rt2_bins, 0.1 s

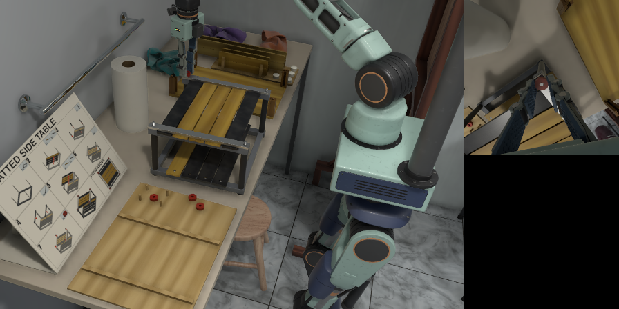R 613 -294 208, 0 0 -100, -33 -95 0, 23. Camera 135 1094 1049, 17 -76 -63, -96 -27 7

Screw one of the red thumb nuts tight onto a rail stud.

0 128 128 128 128 128 128 222
